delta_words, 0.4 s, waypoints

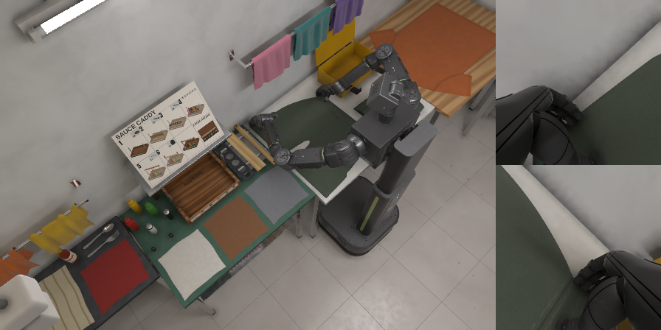R 264 1806 1428, 0 100 0, -64 0 77, 46, tips 13 10 104, 18 68 106, 3 69 105, -10 69 102, -23 70 92. L -125 1806 1249, 0 100 0, 64 0 -77, 46, tips 13 -10 104, 18 -68 106, 3 -69 105, -10 -69 102, -23 -70 92. Base. Camera 1821, -9 87 48, 99 10 0

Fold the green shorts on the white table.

R down 3 close 2t500502500i500498500m500497500r500497500l500498500 L down 2 near 1 close 2t500498500i500502500m500503500r500503500l500502500 B500500500
